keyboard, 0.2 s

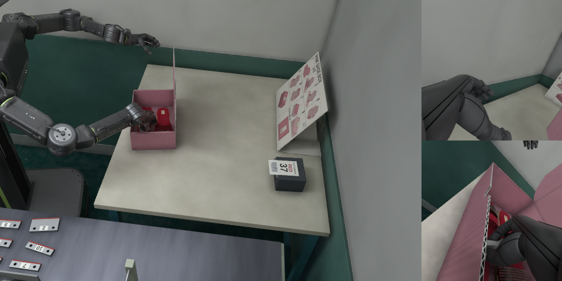R -220 1212 1253, 4 100 2, 26 -3 96, 17, tips 14 34 104, 18 48 105, 3 79 105, -11 79 102, -24 80 90. L -211 1027 1605, 77 57 -29, -39 7 -92, 63, tips 13 -1 105, 18 -77 106, 4 -77 105, -10 -79 102, -23 -79 90. Base. Camera 2045, 4 71 70, 100 -6 0

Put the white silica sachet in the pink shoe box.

R> x15
